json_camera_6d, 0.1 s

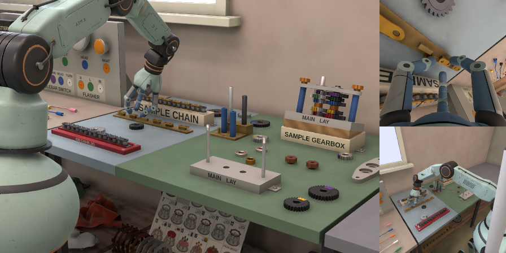R -173 -54 1800, -37 82 43, -82 -50 26, 32, tips 0 -24 147, 21 12 146, -21 12 146. Base. Camera 480, -1 -96 -28
{"arm": {"position": [-0.173, -0.054, 1.800], "rotation": [-0.427, 0.259, -0.867, -0.825, -0.505, 0.256], "gripper": 0.032, "thumb": [0.000, -0.024, 0.147], "index": [0.021, 0.012, 0.146], "middle": [-0.021, 0.012, 0.146]}, "base": [0.000, 0.000, 0.000]}

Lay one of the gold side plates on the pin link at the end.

{"arm": {"position": [-0.176, -0.054, 1.800], "rotation": [-0.427, 0.257, -0.867, -0.823, -0.507, 0.255], "gripper": 0.034, "thumb": [0.000, -0.027, 0.148], "index": [0.021, 0.012, 0.146], "middle": [-0.020, 0.012, 0.147]}, "base": [0.000, 0.000, 0.000]}
